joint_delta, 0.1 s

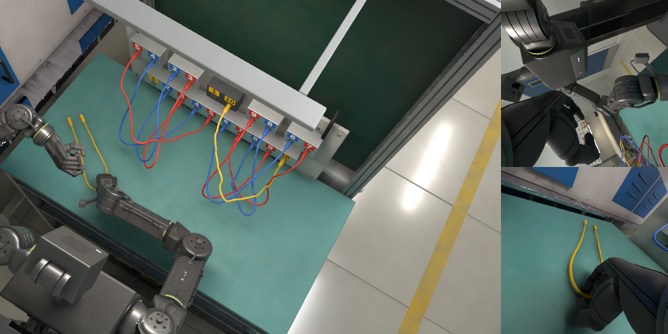R joints 56 -2 -89 93 29 -65 66, 380 218 -3, -13 17 -98, 80 60 0, 8, tips 15 25 90, 15 53 91, 5 37 63, -8 34 55, -18 33 50. L joints 106 90 -96 123 -20 67 33, 364 203 305, 52 -75 -41, 82 57 0, 14, tips 14 -21 90, 14 -58 92, 6 -37 63, -8 -34 55, -18 -33 50. Torso joints 661. Base. Camera 16 -312 1710, 38 8 -92, 49 -86 13

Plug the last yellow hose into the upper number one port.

R499500499498499501500496t500501500i501495500m500500500r500500500l500500500 L500500500499500500500501t500500500i500500500m500500500r500500500l500500500 B500500500
